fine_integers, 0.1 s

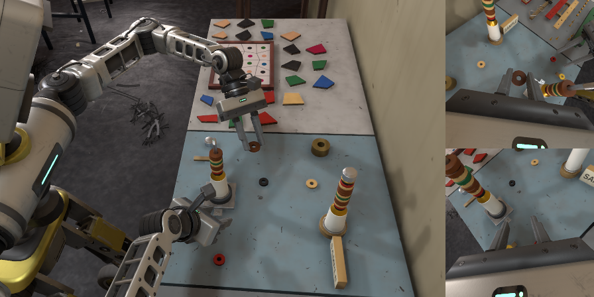R 430 34 107, 38 60 -70, 84 -54 -1, 45. L 502 205 172, 35 -62 -71, -87 -49 -1, 29. Base. Camera 535 -427 848, -12 66 -74, 99 11 -5
43048,3379,10726,-22821,-12441,-9471,4506,50168,20492,17216,22354,-13168,9324,2917,0,0,0

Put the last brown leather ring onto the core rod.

43145,416,8329,-22851,-12451,-9437,4506,45728,20828,20322,22166,-13392,9072,0,22,6,-1
